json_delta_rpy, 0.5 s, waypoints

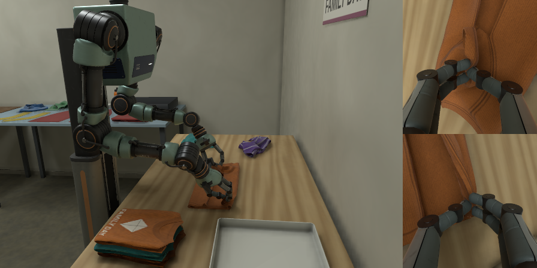R 420 -110 40, 47 41 -78, 88 -22 41, 0, tips 0 -6 144, 12 7 145, -12 8 146. L 369 182 42, 51 -19 -84, -85 -27 -46, 0, tips 0 4 142, 12 -7 145, -12 -8 145. Base. Camera 500 -1117 565, -15 95 -28, 99 15 -3

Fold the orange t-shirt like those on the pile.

{"right": {"position": {"x": -2.5, "y": 0.4, "z": -2.1}, "rotation": {"roll": 0.2, "pitch": -0.7, "yaw": -0.7}, "thumb": {"thumb_x": 0.0, "thumb_y": 7.0, "thumb_z": -3.2}, "index": {"index_x": 0.0, "index_y": -4.3, "index_z": -1.7}, "middle": {"middle_x": 0.0, "middle_y": -7.9, "middle_z": -3.2}}, "left": {"position": {"x": -1.2, "y": 0.1, "z": -3.5}, "rotation": {"roll": -0.3, "pitch": -0.5, "yaw": 0.6}, "thumb": {"thumb_x": 0.0, "thumb_y": -15.8, "thumb_z": -9.0}, "index": {"index_x": 0.0, "index_y": 15.8, "index_z": -8.0}, "middle": {"middle_x": 0.0, "middle_y": 14.9, "middle_z": -7.1}}, "base": {"forward": 0.1, "left": 0.1, "turn_left": 0.0}}
